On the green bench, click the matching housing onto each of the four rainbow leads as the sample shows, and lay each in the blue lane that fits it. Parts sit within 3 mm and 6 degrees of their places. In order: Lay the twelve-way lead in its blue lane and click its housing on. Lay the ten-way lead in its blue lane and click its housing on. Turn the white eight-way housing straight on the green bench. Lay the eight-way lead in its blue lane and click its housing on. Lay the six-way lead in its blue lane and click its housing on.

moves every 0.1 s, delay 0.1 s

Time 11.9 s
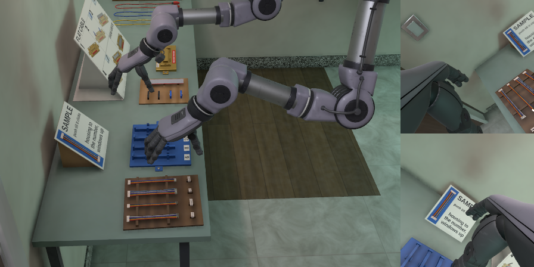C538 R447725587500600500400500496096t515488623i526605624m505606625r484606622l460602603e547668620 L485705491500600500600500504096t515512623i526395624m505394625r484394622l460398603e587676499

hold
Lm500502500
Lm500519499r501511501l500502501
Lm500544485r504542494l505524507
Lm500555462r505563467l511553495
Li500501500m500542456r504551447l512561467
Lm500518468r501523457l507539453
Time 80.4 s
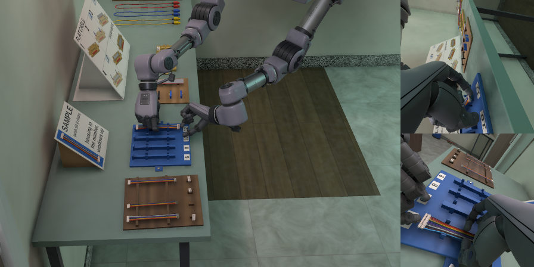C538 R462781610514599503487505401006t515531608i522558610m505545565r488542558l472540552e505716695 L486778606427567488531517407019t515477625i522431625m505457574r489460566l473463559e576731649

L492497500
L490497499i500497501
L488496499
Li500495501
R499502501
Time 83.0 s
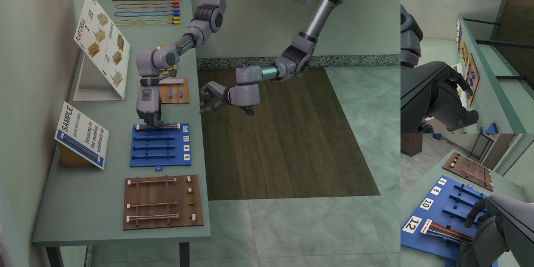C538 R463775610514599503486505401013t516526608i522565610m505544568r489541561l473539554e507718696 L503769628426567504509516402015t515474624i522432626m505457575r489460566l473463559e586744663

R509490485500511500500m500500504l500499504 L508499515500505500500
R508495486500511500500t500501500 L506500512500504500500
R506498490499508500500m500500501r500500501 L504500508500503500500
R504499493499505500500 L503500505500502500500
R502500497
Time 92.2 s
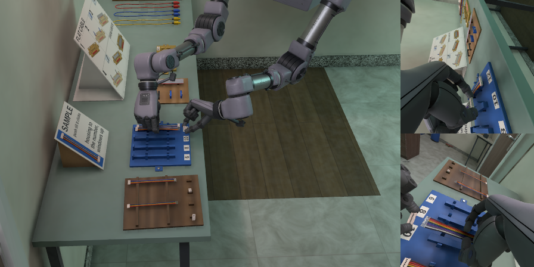C538 R463771596514599501487503401003t515532609i522557610m505545564r488542558l472539552e508720682 L488769598428567480539515409008t516470624i522439625m505455563r488457555l472460551e580741647

hold
hold
R500507501500499500500 L499502500
R501514502 L499505501499501500500
R501517502500499500500 L499506502
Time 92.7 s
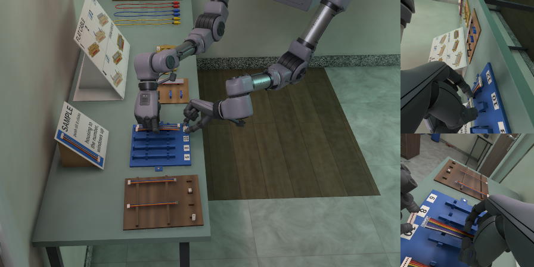C538 R463772596514599502487503401003t515532609i522557610m505545564r488542558l472539552e508720682 L488770598428567480539515409008t516470624i522439625m505455563r488457555l472460551e580741647

R501514501 L499506502
R500511501 L498506501499500499500
R499510500 L498506501t501488497
R499507500 L498505501
R499503499 L499505501499501500500
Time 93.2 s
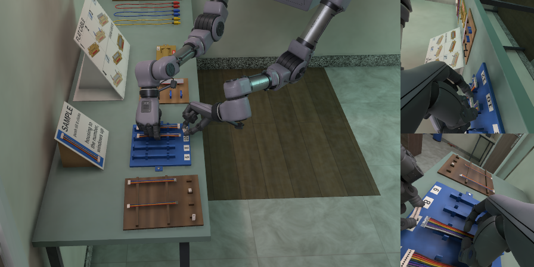C538 R464779597514599502488504401003t515532609i522557610m505545564r488542558l472539552e507720682 L487773599429567480539514409008t516470624i522439625m505455563r488457555l472460551e579741647

R499502499 L499505501
R498500500 L499505501
R497500501 L498504501
R498501502 L498503500499500500500
R498500502 L498503500
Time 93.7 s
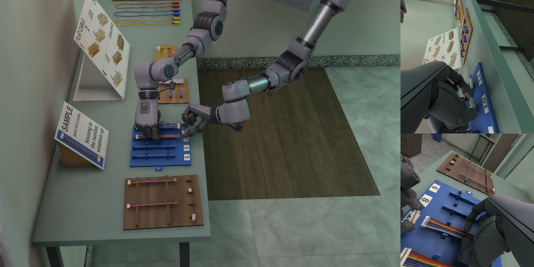C538 R463780597514599502488503401003t515532609i522557610m505545564r488542558l472539552e506719682 L487776600428567480538513408008t514470624i522439625m505455563r488457555l472460551e579740647

R499500501 L499503500
R499501500 L499503500
R500501499 L498503500
hold
hold
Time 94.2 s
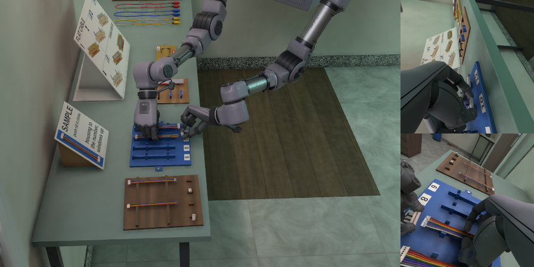C538 R462780597514599502488503401003t516532609i522557610m505545564r488542558l472539552e506719682 L486777600429567479538512408008t514470624i522439625m505455563r488457555l472460551e578740647

hold
L500500500501499500500
L498500499503497501500
L497501499503497502500t503488496i499510497
L497501499502498501500
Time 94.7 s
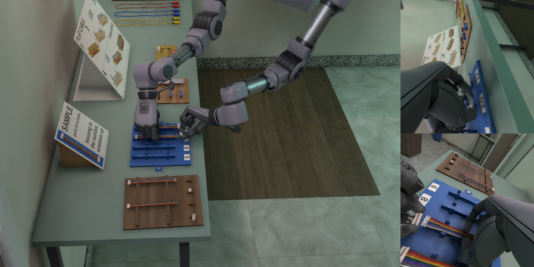C538 R462780597514599502488503401003t516532609i522557610m505545564r488542558l472539552e506719682 L485777599428567479540515410008t514470624i522439625m505455563r488457555l472460551e578740647

hold
L498500500
hold
L499501500
hold
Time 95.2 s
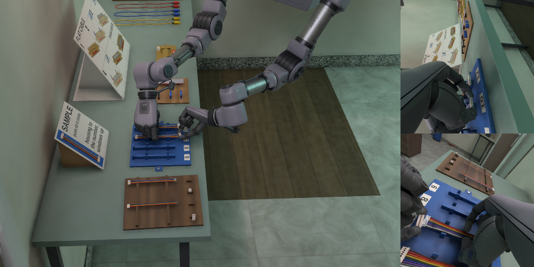C538 R462780597514599502488503401003t515532609i522557610m505545564r488542558l472539552e506719682 L484778599428566479541516410007t515469623i522438625m505455563r488457555l472460551e578740647

L499501499
L499501499500501500500
L500500498500502500500
L500499498500503500500
L500500498500503500500
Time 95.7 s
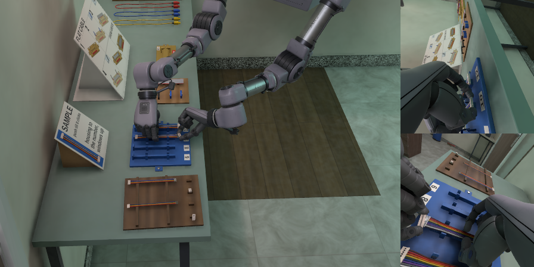C538 R462780597514599502488503401003t515532609i522557610m505545564r488542558l472539552e506719682 L483778599428566480539516409007t515469623i522438625m505455563r488457555l472460551e577739645

L499500498500505500500
L499500498500508500500
L498499499500510500500t503489497i499512496
L498500499500511500500
L498500500500509500500
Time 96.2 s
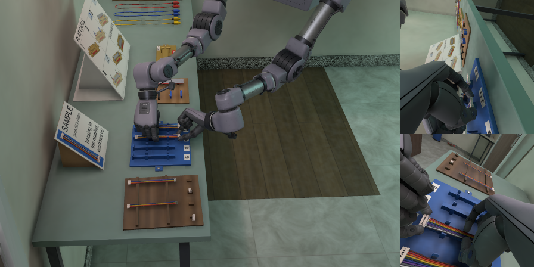C538 R462781597514599502488503401003t515533609i522557610m505545564r488542558l472539552e506719682 L483778598426566490527516405007t515469624i522438625m505455563r488457555l472460551e575734639

L499500500
hold
hold
hold
Lt501495499i500506498
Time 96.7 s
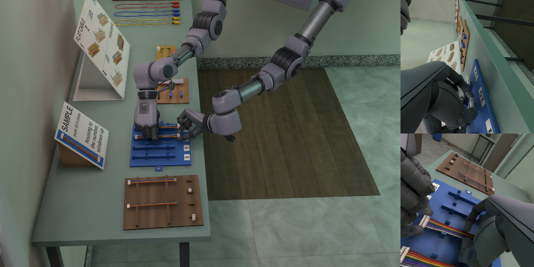C538 R462780597514599502488503401003t515533609i522557610m505545564r488542558l472539552e506719682 L482778598425566495521516404007t516469624i522438625m505455563r488457555l472460551e573730635

L500500500t500501500i500501500
Li500499500
hold
Lt501500500i500499500
Lt500501500i500499500
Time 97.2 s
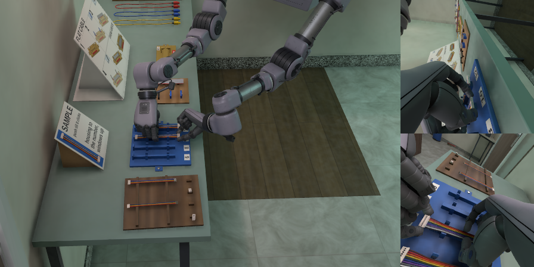C538 R462780597514599502488503401003t515533609i522557610m505545564r488542558l472539552e506719682 L482778598425566495521516404010t516471624i522436625m505455563r488457555l472460551e573730635

Lt500503500i500497500
hold
Lm500501502r500501502l500501502
Li500498500m500501506r500501505l500501504
Lm500502507r500501505l500501505
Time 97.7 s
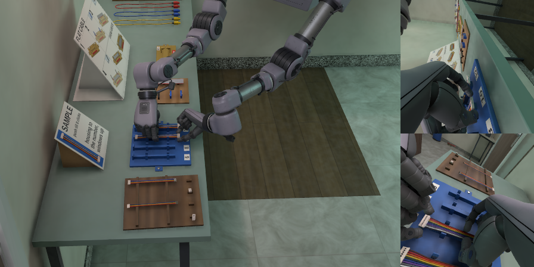C538 R462780597514599502488503401003t515532609i522557610m505545564r488542558l472539552e506719682 L482778598425566495521516404014t516474624i522433625m505456564r488458556l472461552e573730635

Lt499501500m500501507r500501505l500501505
R501501500 L504500500m500500506r500501505l500501504
L510499501m500499504r500501505l500501503
L513499500500499500500l500501502
L512500498501497500500
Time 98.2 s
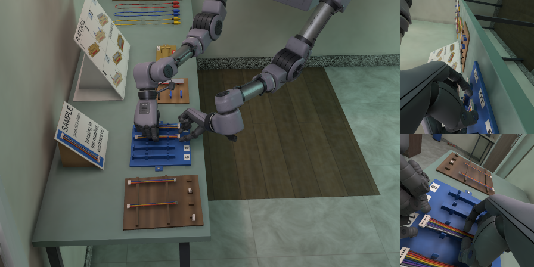C538 R463781597514599502488503401003t515533609i522557610m505545564r488542558l472539552e506719682 L485777598425566494521516404015t515475624i522432625m505457573r489460565l473462558e574732636

L509501494502495500500l500500501
L505501490502493500500
L502501490502493500500
L499500492502494500500
L499500496
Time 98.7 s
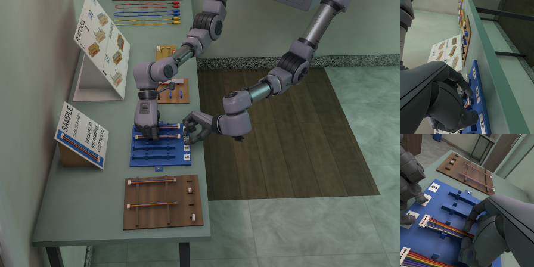C538 R463781597514599502488503401003t515532609i522557610m505545564r488542558l472539552e506719682 L488778594426567489531519407015t515475624i522432625m505457574r489460566l473462559e579736637

hold
hold
L499500499
R500502500 L498500499500499500500
L498500499
R500502501t501505498i500496499 L497501500
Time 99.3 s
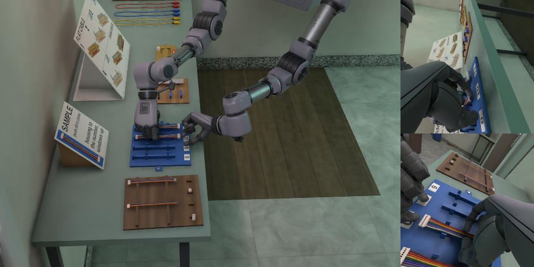C538 R463781597514599502488503401003t515532609i522557610m505545564r488542558l472539552e506719682 L487778593427567488533519408015t515475624i522432625m505457574r489460566l473462559e579735636

L496500500
L494498500
L493497500
L492497500
L490497499i500498501
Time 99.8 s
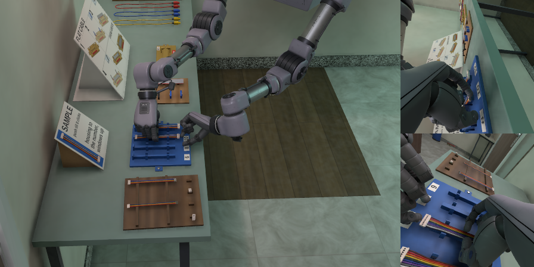C538 R462781597513599502488503401003t515533608i522557610m505545564r488542558l472539552e506719682 L486778593427567488533519408015t515475624i522433625m505457574r489460566l473462559e577734636

L488496498i500497501
Li500495502
hold
Li500495502
Li500494502
L490496498
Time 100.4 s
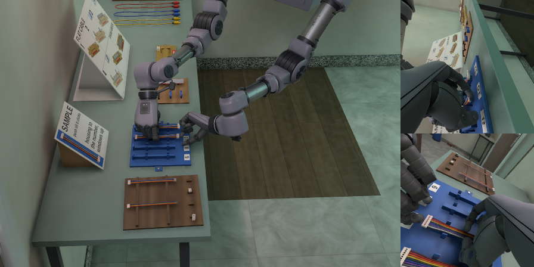C538 R463781597514599502488503401003t515533608i522557610m505545564r488542558l472539552e506719682 L486778594428568489533519407014t515475624i522435625m505457574r489460566l473462559e576733635

L493497498i500493502
L496499499
L499501499i500493501
L502501500
R500501501 L506501501i500494501
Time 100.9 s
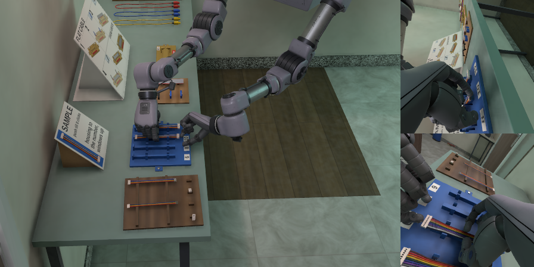C538 R463781597514599502488503401003t515532608i522557610m505545564r488542558l472539552e506719682 L486778593427567488533519408016t515475624i522431626m505457574r489460566l473462559e577734635

R501501501 L509500502
R502500501 L509494501i500503499
R502500500t501504498i500497498 L508487499i499507499
Rt501501499i500499499 L512484493i499507498
Rt500499500i500501500 L517484486500499500500t500495499i499509498m500500499r500500499l500500499
